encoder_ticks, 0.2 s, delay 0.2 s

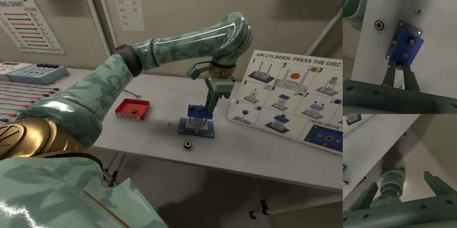R joints 146 45 -102 100 -104 129 -171, 464 -227 263, 0 0 -100, 0 -100 0, 110. L joints 109 37 -78 101 145 -131 -114, 511 163 129, 0 0 -100, 74 67 0, 20. Torso joints 218. Base. Head 42 44. Camera 182 55 395, 54 48 -69, 67 -75 0
3708,2560,887,3186,865,3519,104,110,3283,2464,1163,3200,3695,554,751,20,218,0,0,2048,2523,2546

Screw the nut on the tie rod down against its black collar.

3708,2560,887,3186,865,3519,104,110,3396,2471,1015,3196,3676,704,1261,20,218,0,0,2048,2523,2546
